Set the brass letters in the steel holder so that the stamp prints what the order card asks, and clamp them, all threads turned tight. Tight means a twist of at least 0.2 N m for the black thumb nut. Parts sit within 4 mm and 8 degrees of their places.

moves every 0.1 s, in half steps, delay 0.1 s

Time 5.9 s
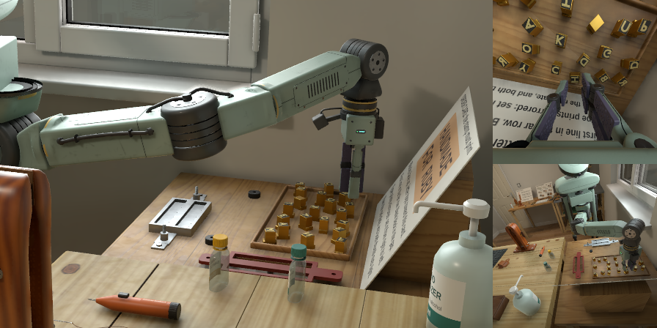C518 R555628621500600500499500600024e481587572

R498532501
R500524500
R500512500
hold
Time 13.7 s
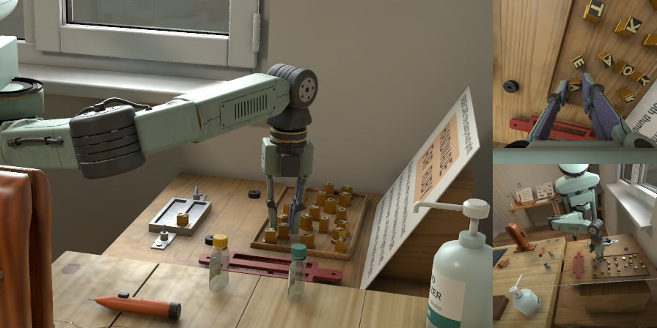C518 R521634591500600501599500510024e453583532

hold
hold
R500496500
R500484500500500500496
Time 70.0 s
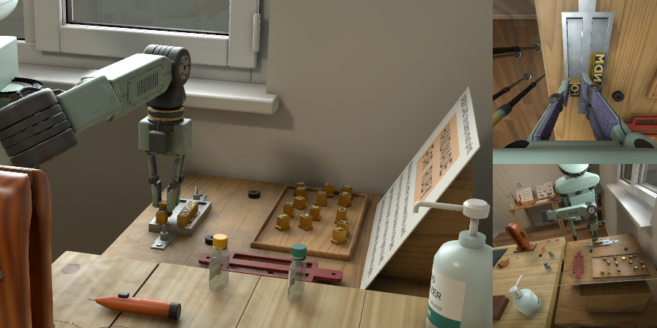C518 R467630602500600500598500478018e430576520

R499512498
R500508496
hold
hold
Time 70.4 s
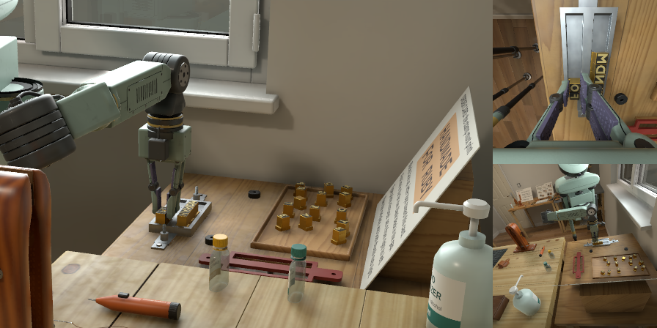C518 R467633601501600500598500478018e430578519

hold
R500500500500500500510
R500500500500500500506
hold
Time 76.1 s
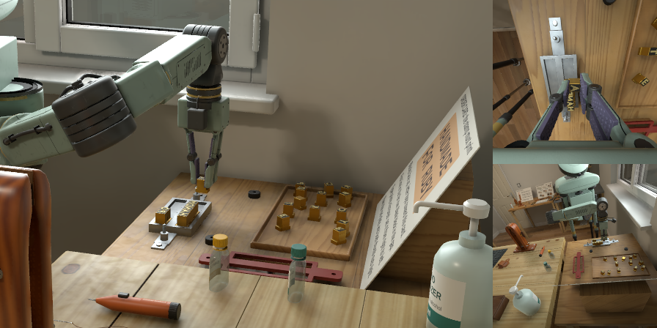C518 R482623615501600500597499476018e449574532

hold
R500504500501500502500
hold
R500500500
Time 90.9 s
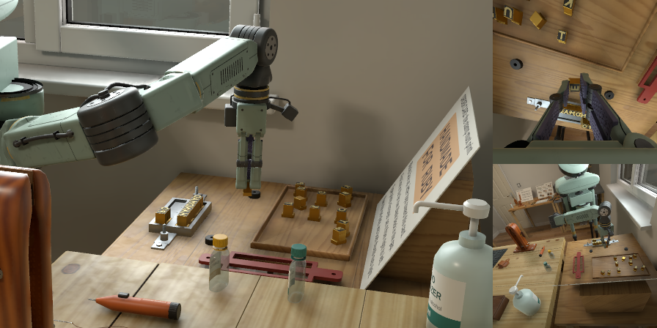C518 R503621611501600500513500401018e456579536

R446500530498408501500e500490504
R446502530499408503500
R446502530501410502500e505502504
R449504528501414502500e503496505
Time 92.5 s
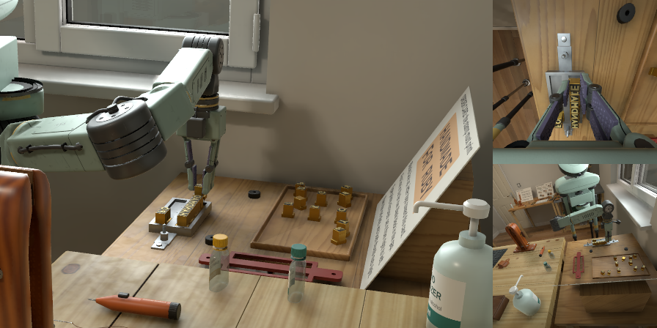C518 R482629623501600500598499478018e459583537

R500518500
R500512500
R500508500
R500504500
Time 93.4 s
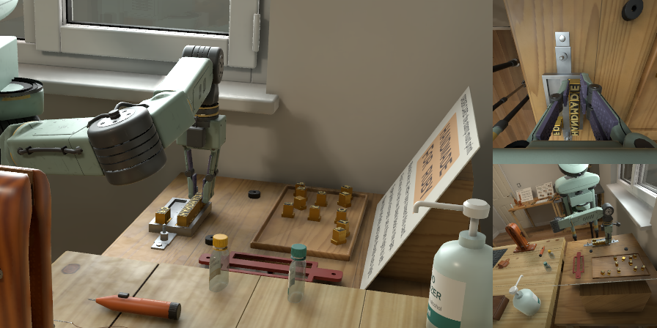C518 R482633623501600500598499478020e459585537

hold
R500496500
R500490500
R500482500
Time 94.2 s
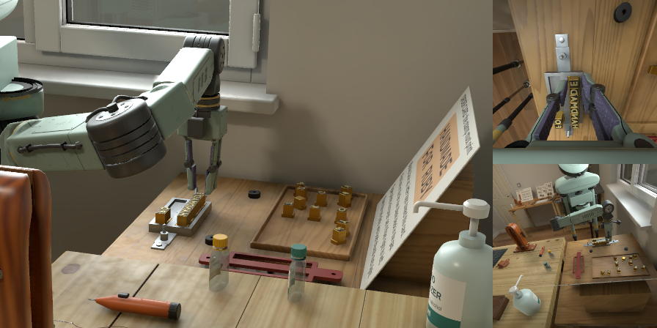C518 R483628623501600500596499473028e459583537

R558490517500574500500
R570492520500590500500
R571494521500594500500
R570494520502594499500
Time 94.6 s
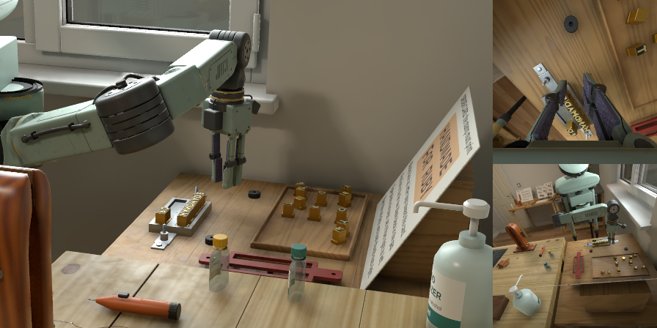C518 R495626627500600500569500427028e461576543

R572494520502594499500e525490539
R572496520501596497500e533508541
R572498523499596498500e532506543
R571498521499596498500e525490546
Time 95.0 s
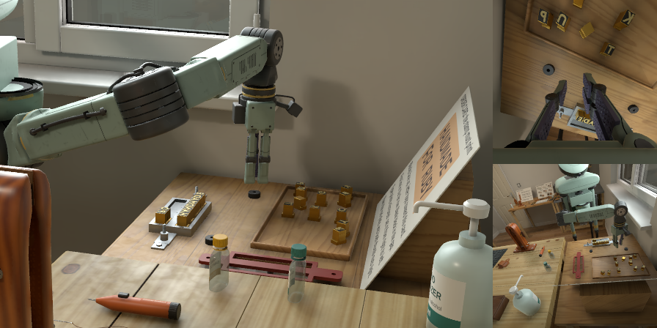C518 R510625631500600500507500400028e466573551

R571498521502592499500e525496546
R573498522501594497500e529510545
R571500521499594498500e528510548
R571500521500596500500
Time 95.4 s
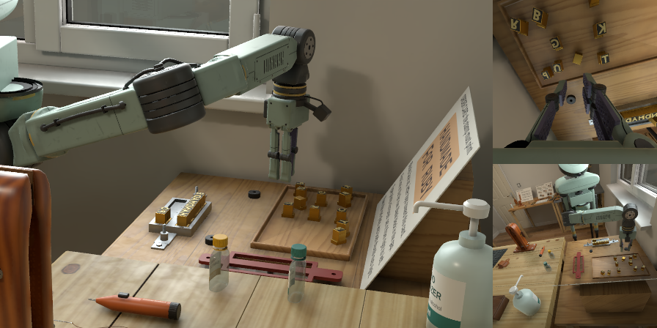C518 R524624636500600500444500417028e472573561

R571502521501594497500
R572502520501594497500
R571502521499594498500
R571502521500596500500
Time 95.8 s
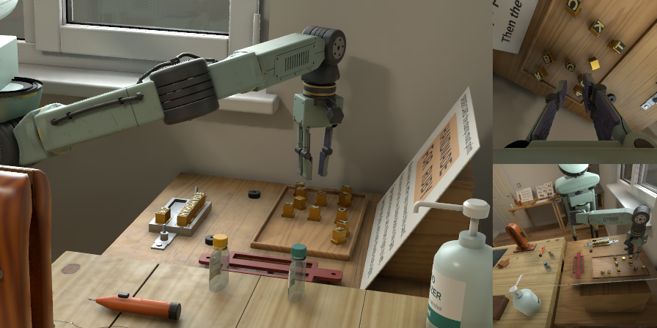C518 R539624640500600500404500471028e477573573

R571504521501594497500
R565508520501586497500
R550512515499566498500
R533514510499542498500
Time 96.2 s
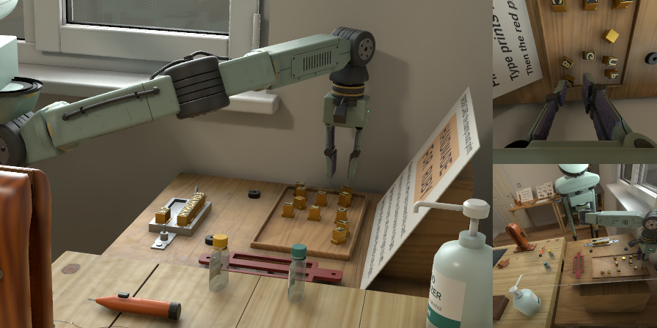C518 R553625644500600500406500533028e481575588

R514514503
R503512501
R500508500500500500500
hold
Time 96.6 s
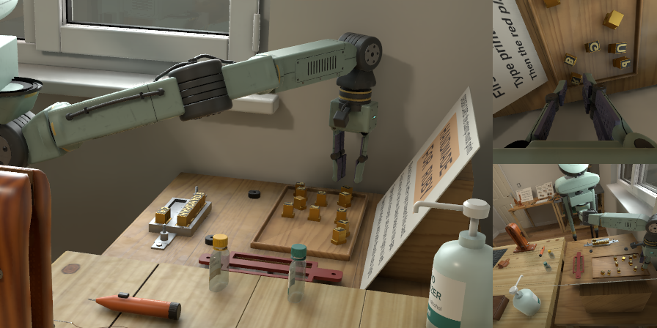C518 R556628645500600500411500545028e482577593

hold
hold
R496502500502514499500
R496506500502526499500
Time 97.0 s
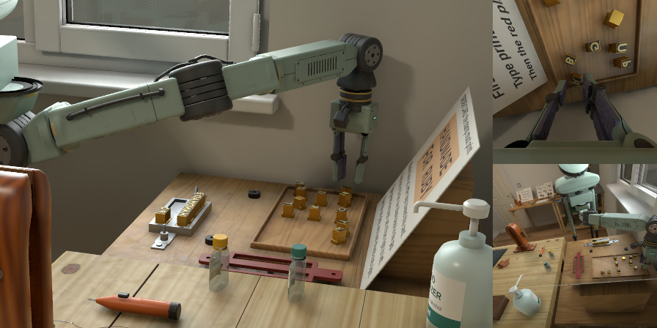C518 R556628645500600500411500546028e482577593

R497510499500522500500
R498514501
R498520501
R500524500
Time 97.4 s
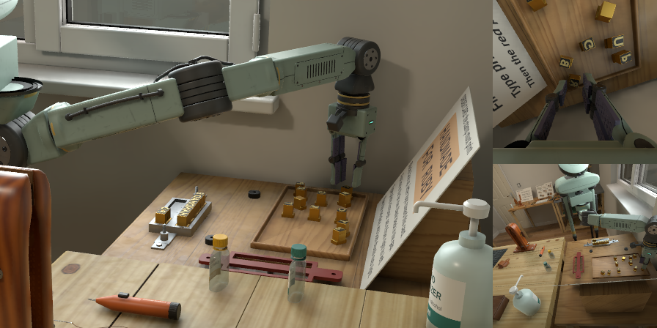C518 R555631645500600500418500557028e482577592

R502520499
R500510500
R500504500
R500500500500500500483
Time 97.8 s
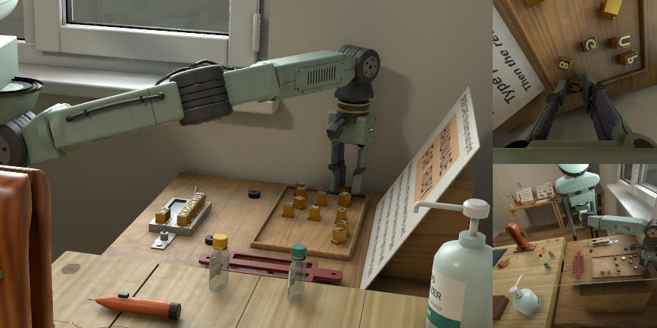C518 R555634645500600500417500556028e483578591

R500500500
hold
hold
hold
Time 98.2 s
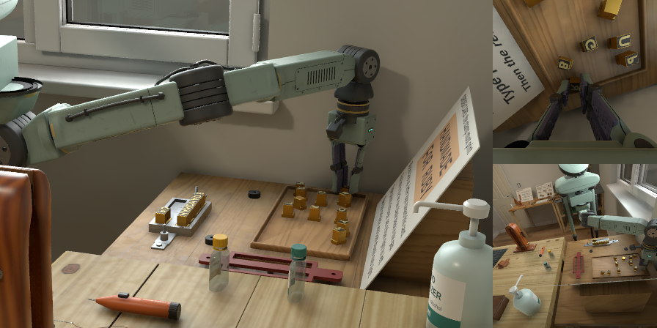C518 R555634645500600500417500556018e483579591

hold
R500498500
R500486500
R500468500
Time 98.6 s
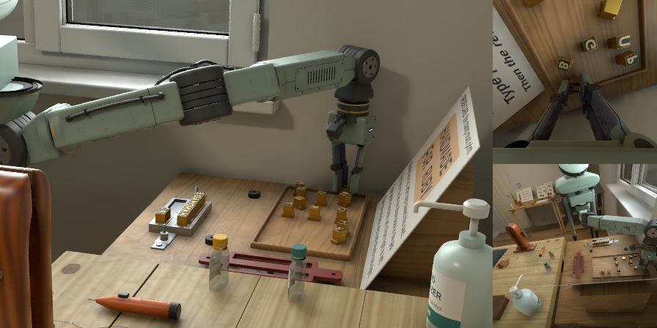C518 R555634645500600500417500556018e483579591

R500452500
R497448499500496500500
R483460492500480500500
R466476484500460500500
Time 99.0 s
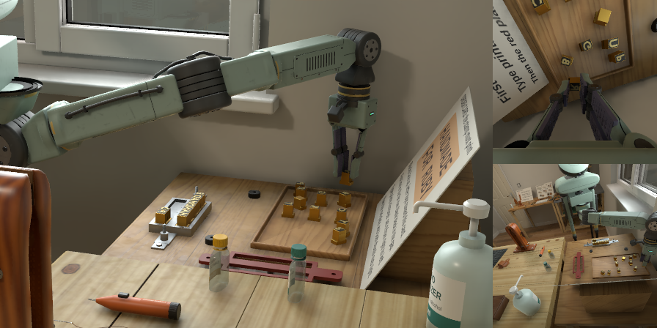C518 R555625645500600500416500555018e482575593

R441486471500434500500
R425492465500414500500
R416494461500402500500
R413494461499400503500
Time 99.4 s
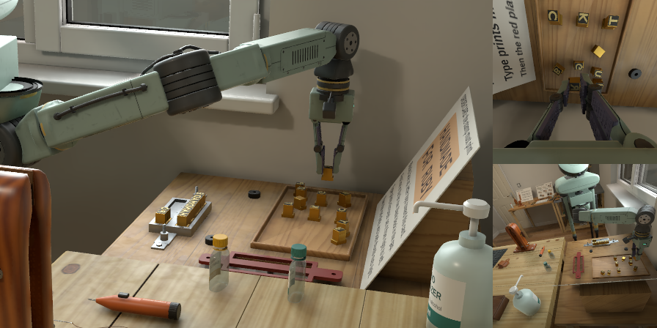C518 R542622639502600500400502507018e478570579

R414496462499402503500e470504420
R414496462499400503500e469512422
R416498461499402503500
R416498461499402503500
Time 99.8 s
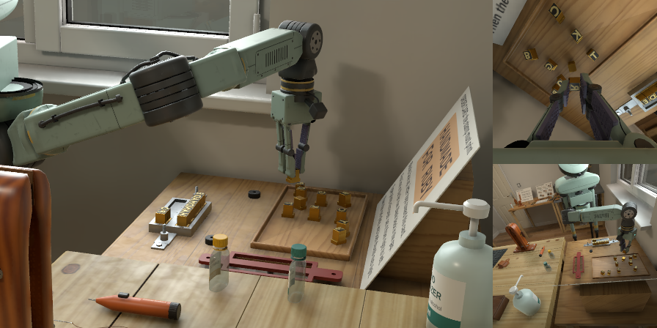C518 R524621631501600500419501441018e471570561

R414498462499400503500
R414498462498400501500
R414500462498400501500
R416502461499402503500e471540443
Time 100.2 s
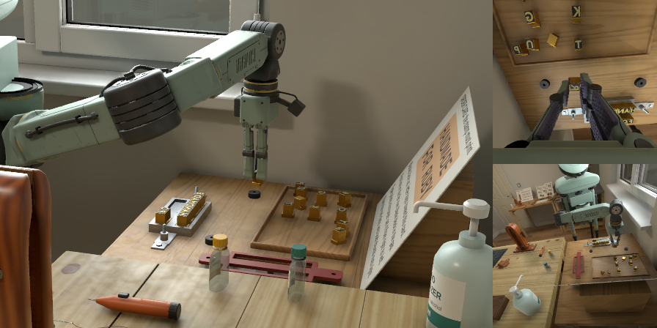C518 R507621623502600500476500403018e464573547

R415502460499400503500e467540445
R416502461499402503500e455516448
R414502462498400501500e449508450
R415502464498402501500e444500453
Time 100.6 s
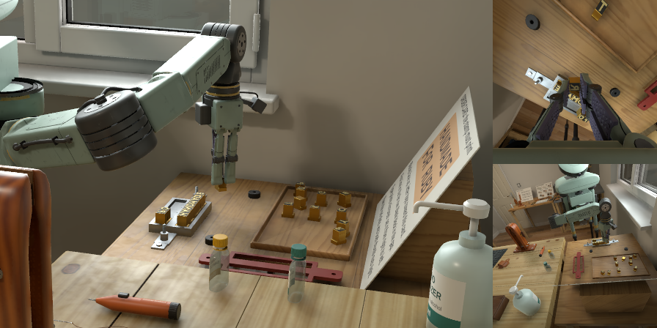C518 R489621615501600500546500411018e456579535

R417504463499402503500e439500453
R419504462499406503500e439504456
R433508469499422503500e444500465
R451512479499442503500e458500475
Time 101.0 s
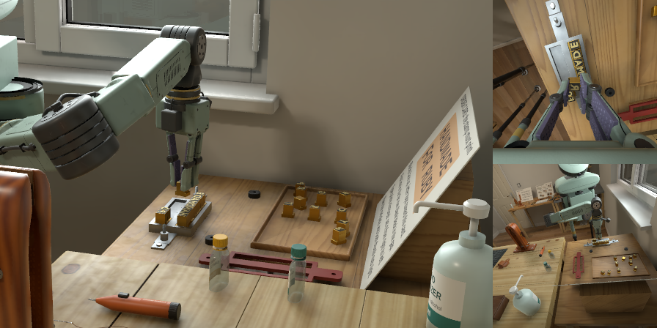C518 R472622608502600500591499459018e443580525

R472514489499468503500
R491514496501488502500
hold
hold
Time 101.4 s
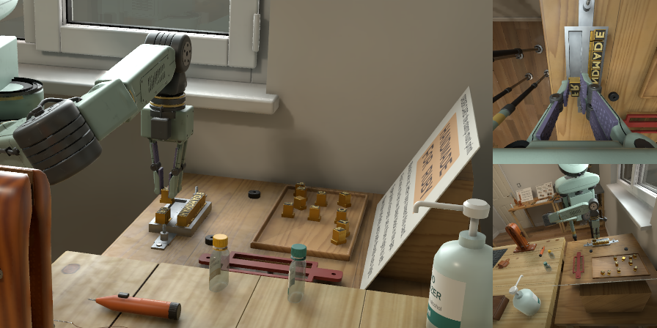C518 R467625606500600500598500479018e438581522

hold
R500510500500500500506
R500520500
R500526500
R500526500500502500500
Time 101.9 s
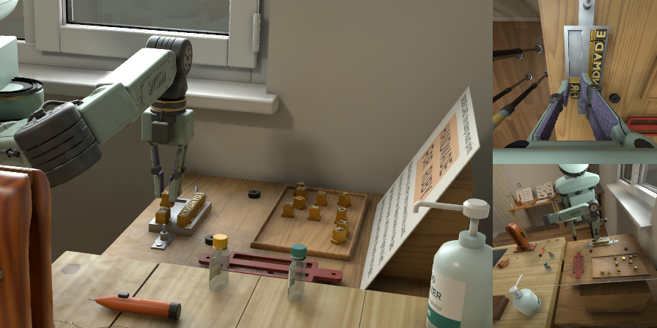C518 R468627606500600500598500479018e438582522

R502524499
R500518500
R498512497
R498508494
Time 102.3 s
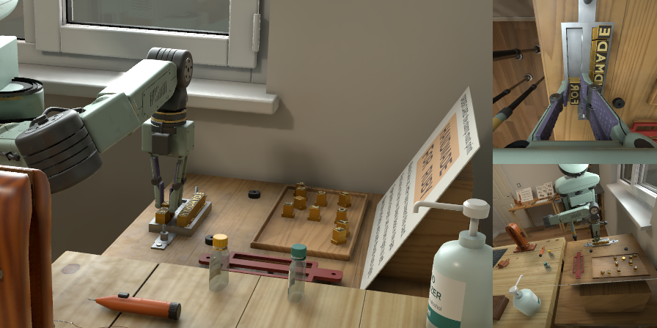C518 R468632606500600500597500478018e438584521

hold
hold
hold
R500502496498500501510
R500502496498500501506
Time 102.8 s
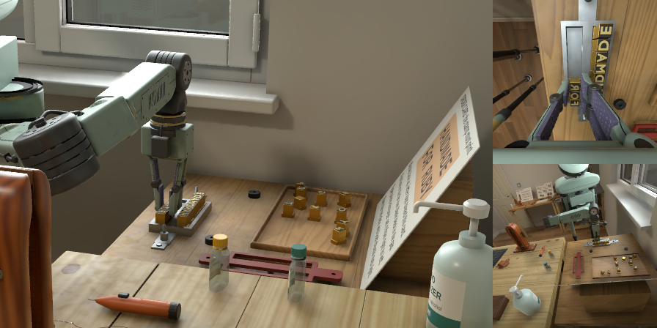C518 R468633605500600501597500478018e437585521

hold
hold
R498498497
R498490497
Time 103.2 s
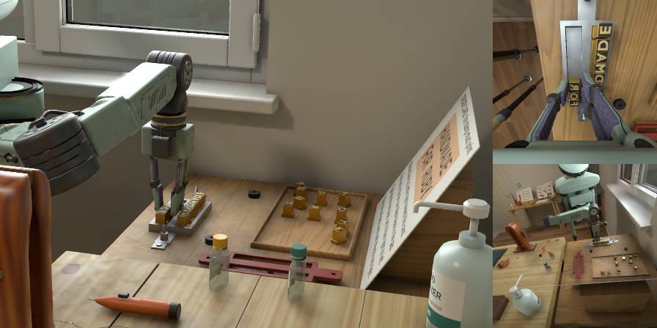C518 R468633605500600501597500478024e437585521

R499482498
R500476500
R513476506499502498500
R536478515500508500500
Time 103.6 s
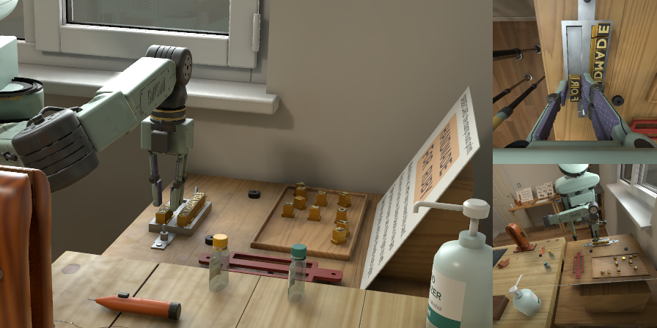C518 R468630605500600500597500478024e437583521

R568480525500518500500
R597486537500526500500
R616490544500530500500
R624494549500530500500
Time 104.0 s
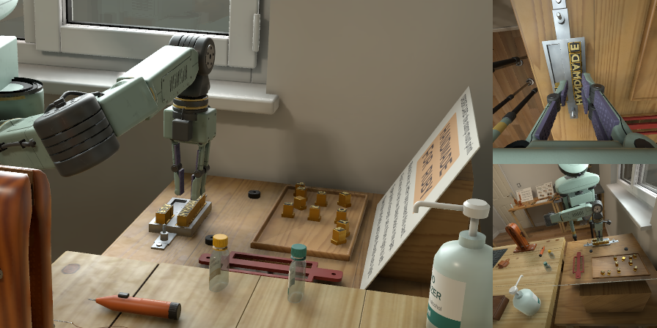C518 R480625609500600500594500467024e445578527

R624496549501532497500
R626498548501532497500
R623500547501532497500
R626502548501532497500
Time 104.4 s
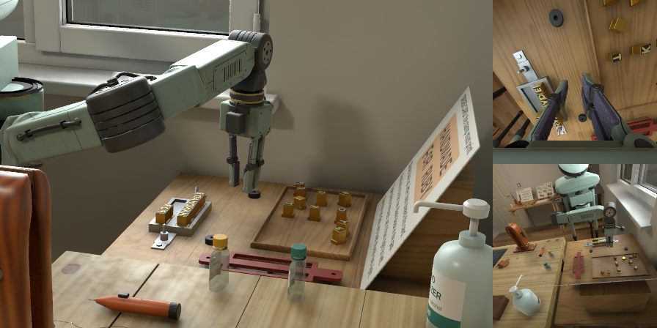C518 R505624619499600500585501447024e460574542

R608506543501528497500
R588514534501522497500
R555518519500514496500
R526518507
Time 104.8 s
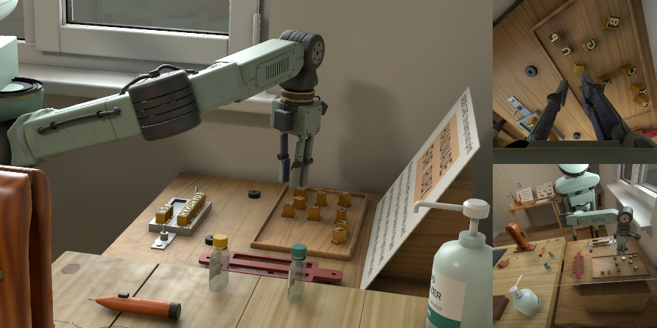C518 R527626628499600500573501432024e472575558

R506512501
hold
R500502500500500500500
R500500500
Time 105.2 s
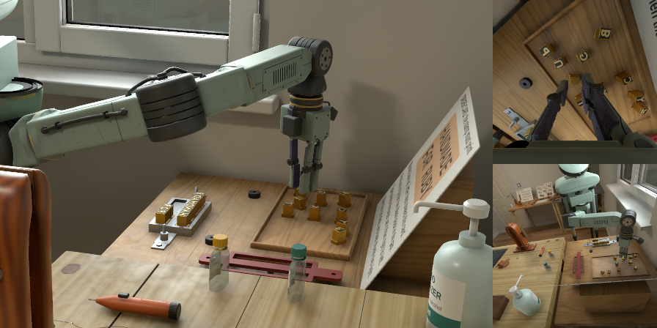C518 R531628629501600500571500429024e473576560

hold
R500506500500502500500
R501518502500506500500
R501526502500506500500
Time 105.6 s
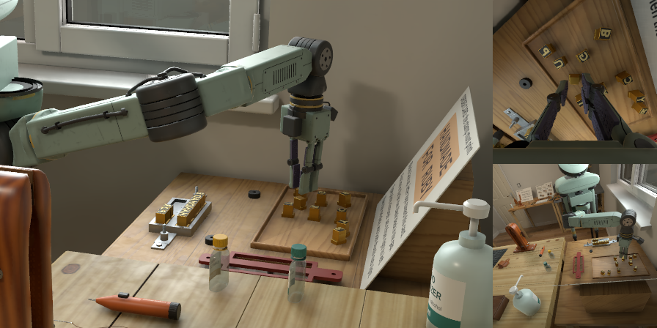C518 R531628629500600500570500429024e473576560

R498530501
R500522500
R500514500
R500506500
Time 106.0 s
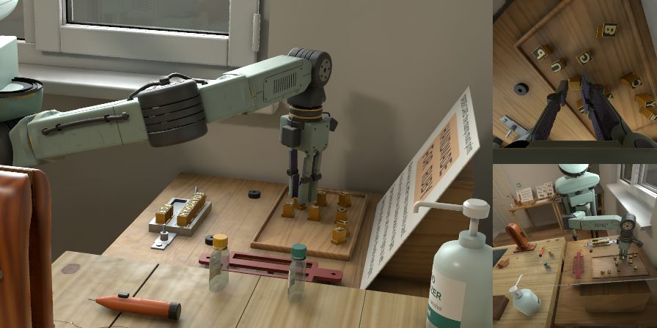C518 R531634629500600500568500427024e474579559

R500504500
R502502499500502500491
hold
hold
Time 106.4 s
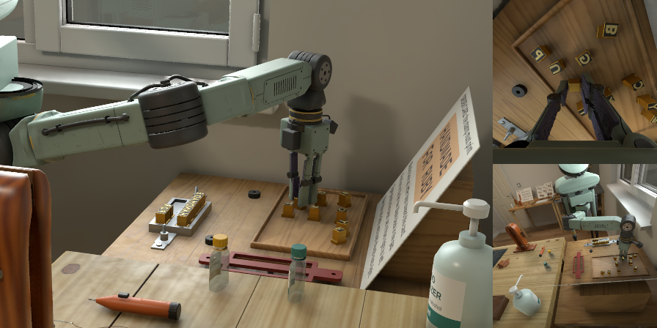C518 R531635629500600500568500427022e474579559

hold
R498492501
R498476501500500500496
R500460500
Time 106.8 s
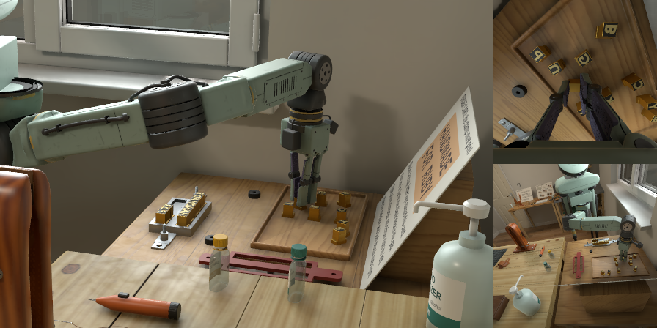C518 R531635629500600500568500427018e474579559

R500448500
R486452497500496500500
R465464489500488500500
R434478478500480500500
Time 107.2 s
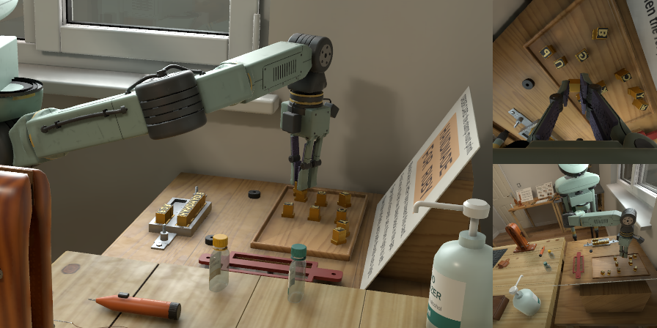C518 R530625629500600500568500427018e473575560

R404486469501474502500
R385490465501468502500
R379494463499466503500e446506427
R378498462499466503500
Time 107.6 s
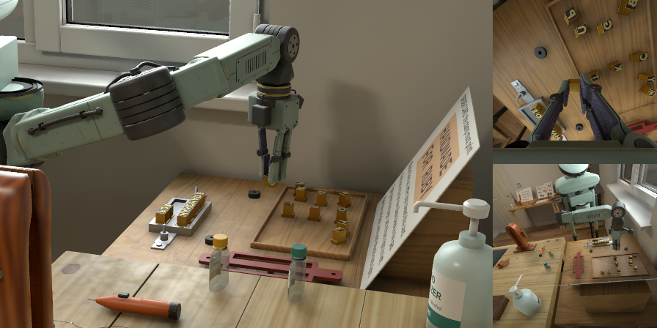C518 R512622624501600501580499440018e463572547

R378500462499466503500
R379500463499468503500
R378502464499466503500
R391508467499470503500
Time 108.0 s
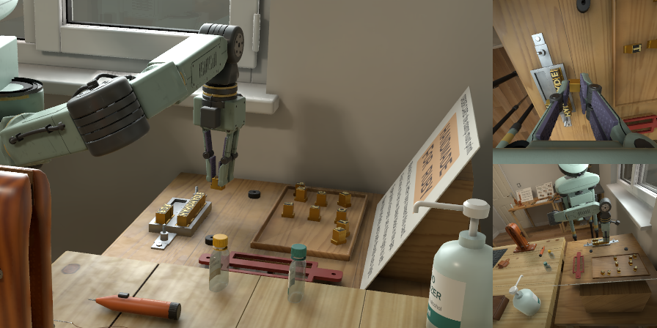C518 R487622616501600500592499461018e451574534

R415514474499476503500
R447518484499486503500
R476518492499492503500
R494512499
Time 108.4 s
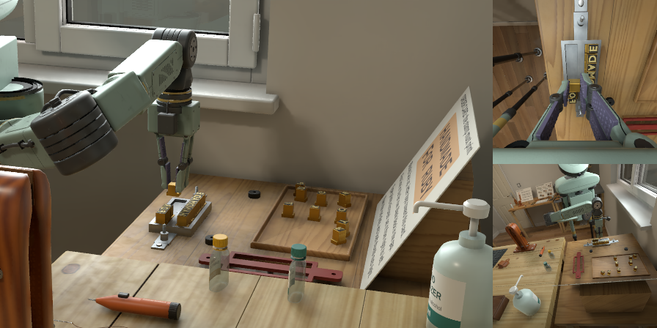C518 R469624610501600500597499477018e442579525

R500506500
hold
hold
hold
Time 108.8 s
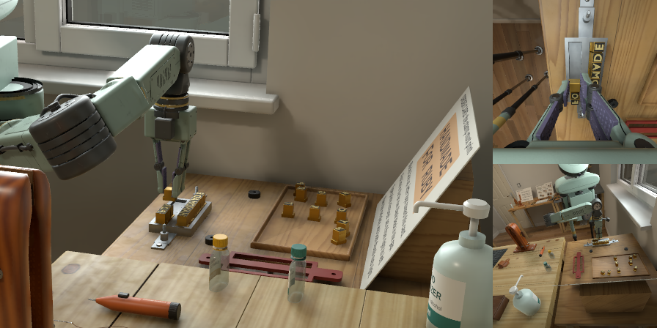C518 R468626610500600500598500479018e442580525

R501502502
R502504503500502500500
R501510502
R500516500
R500522500
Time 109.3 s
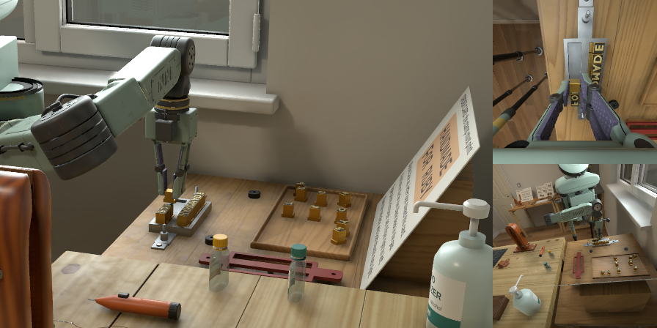C518 R469627610500600500598500478018e443580525

R500526500
R500524500
R500520500
R500514496
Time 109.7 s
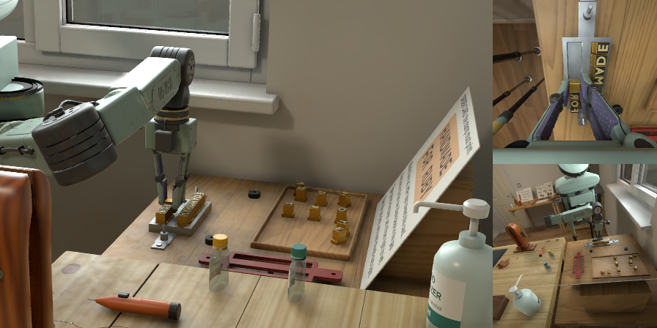C518 R469632610500600500598500478018e443582525

R498508494
R498502494
hold
hold
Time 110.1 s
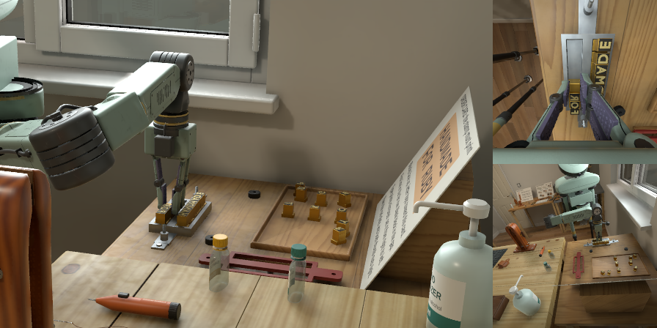C518 R468634609500600500597500478018e442583524

R500500500500500500510
R500500500500500500506
hold
hold
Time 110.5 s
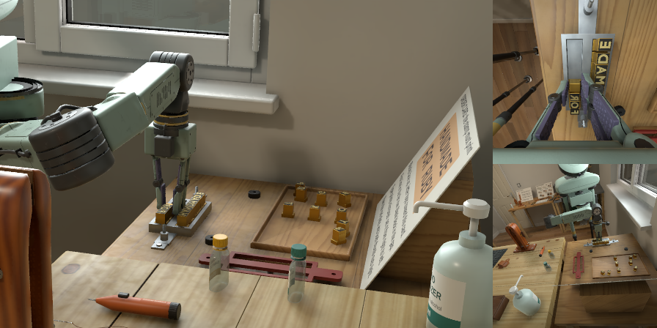C518 R468634609500600500598500478024e442583524

R500498500
R500492500
R500484500
R500476500
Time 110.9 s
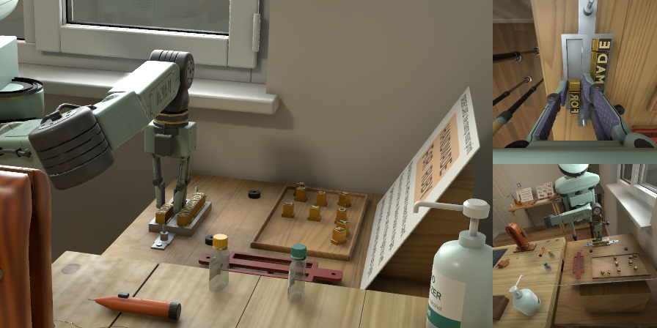C518 R469633609500600500598500478024e442583524

R504472500500502500500
R522474493500518500500
R545480488500538500500
R574484479500562500500
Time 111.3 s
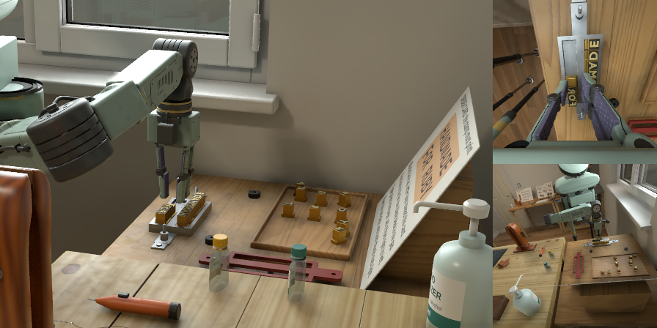C518 R471627609500600500595500470024e441580524

R595488475500580500500
R607492470500590500500
R607496470500590500500
R607496470499590498500e526488522
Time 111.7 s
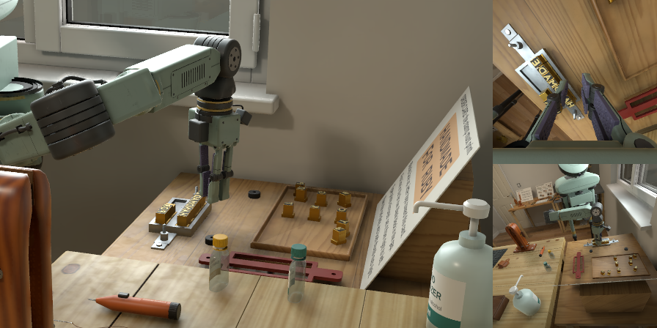C518 R491625603499600500564501423024e442574527

R605496471499590498500e538510523
R605498471499590498500e541508526
R607500470499592498500
R607500470499590498500
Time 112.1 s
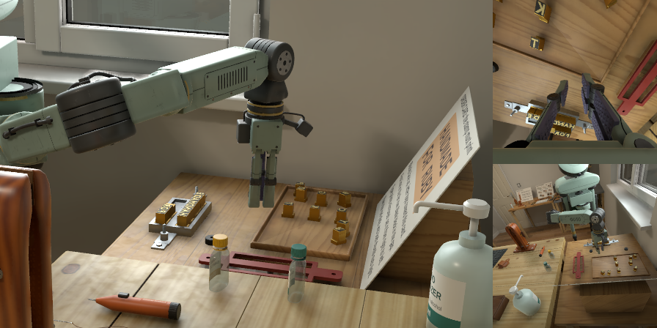C518 R513624597499600500505500400024e449573532

R609502470499592498500
R608504472499590498500
R603506472498588497500
R586510476498574497500
